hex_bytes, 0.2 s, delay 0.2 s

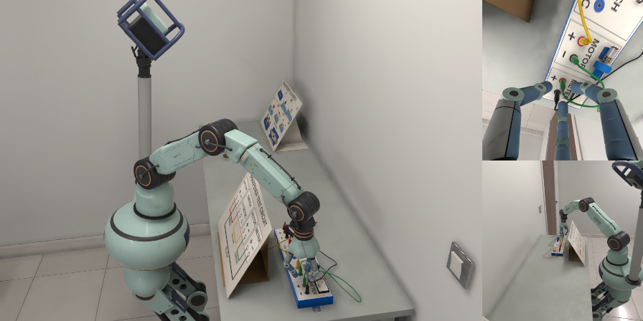R 160 966 1045, 3 100 -1, 100 -3 1, 34, tips 0 -27 147, 20 12 147, -20 12 147. Base. Camera 1054, -2 47 88, 100 4 0

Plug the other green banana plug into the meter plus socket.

9068136618137E78556628008008008008008008897BC834800800800
